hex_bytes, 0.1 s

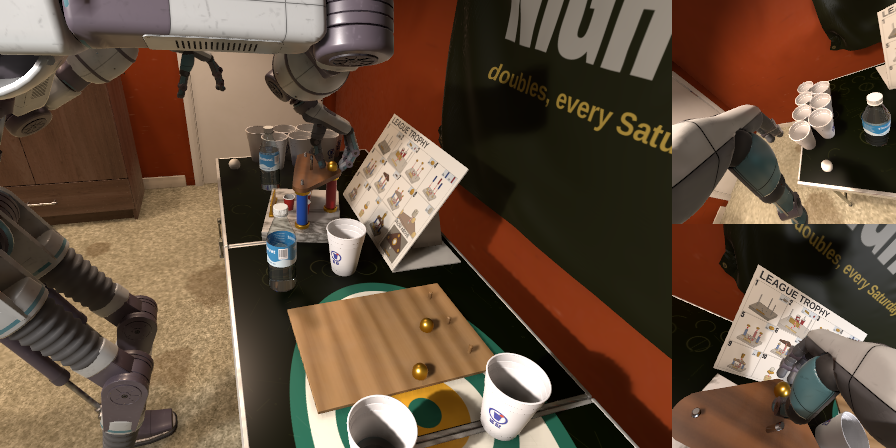R 12 444 1060, 2 100 -1, 100 -2 3, 34, tips 21 30 153, 34 84 155, 9 85 154. L -417 339 1364, 1 100 2, -69 3 -72, 119, tips 21 14 152, 30 -130 154, 6 -130 154. Base. Camera 624, 2 52 86, 100 -5 0

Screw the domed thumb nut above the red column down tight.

7FB8028027F580A555B7C800800800800800800800800800800800800800800800000800800800800800800800800800800800800
